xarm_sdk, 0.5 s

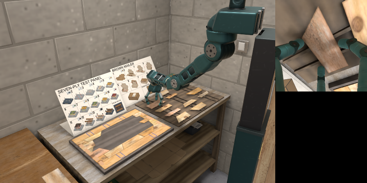R 559 -263 34, 0 0 -100, -28 96 0, 80, tips 0 -48 152, 42 24 152, -42 24 152. Base. Camera -193 1074 867, 50 -75 -44, -84 -55 -3
arm.set_servo_cartesian([559.5, -263.0, 33.9, -180.0, 0.1, -163.8])
arm.set_gripper_position(461)
arm.move_thumb(0.0, -48.5, 152.3)
arm.move_index(42.0, 24.3, 152.2)
arm.move_middle(-41.6, 24.0, 152.4)
base.move(0.0, 0.0, 0.0)

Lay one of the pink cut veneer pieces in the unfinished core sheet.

arm.set_servo_cartesian([559.4, -263.1, 33.9, -180.0, 0.1, -163.8])
arm.set_gripper_position(278)
arm.move_thumb(0.0, -36.9, 152.3)
arm.move_index(30.5, 18.1, 150.7)
arm.move_middle(-30.1, 17.2, 150.9)
